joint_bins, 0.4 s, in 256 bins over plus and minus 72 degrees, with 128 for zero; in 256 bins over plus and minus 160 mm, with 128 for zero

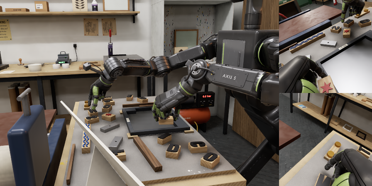R joints 71 4 -58 50 15 -97 116, 686 -137 60, 32 8 -94, 23 -97 -1, 40, tips 15 9 124, 15 84 125, 6 44 75, -10 40 66, -21 39 60. L joints 70 62 -76 129 57 -58 69, 424 135 78, -7 -35 -94, -98 17 1, 30, tips 15 -15 124, 15 -76 125, 6 -45 63, -10 -41 57, -21 -41 51. Torso joints 381. Base. Camera 656 906 386, -17 -95 -26, -98 18 -2

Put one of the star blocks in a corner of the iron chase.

128 128 128 129 128 128 128 106 128 128 128 128 128 128 128 128 128 128 128 128 128 128 128 127 106 128 110 114 117 144 39 128 128 128 128 128 128 128 128 128 128 127 127 128 127 128 128 128 128 128
